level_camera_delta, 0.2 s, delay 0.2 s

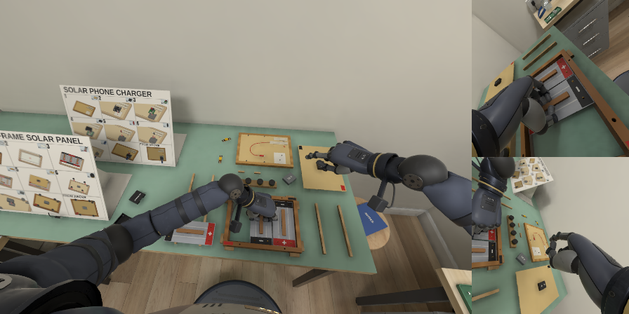R 273 487 342, -5 94 34, -71 -27 65, 0, tips 32 78 94, 29 109 121, 5 40 64, -10 37 59, -22 38 54. L 88 673 253, 0 100 0, -100 0 5, 2, tips 18 -34 107, 19 -57 108, 7 -45 62, -10 -43 56, -22 -42 51. Base. Camera 677, 0 79 62, 100 0 0

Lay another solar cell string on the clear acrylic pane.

R500500500t500500500i499500500m500500500r500500500l500500500 L504500500500501500498t500496498i501504498m500500500r500500500l501500500 B500500500
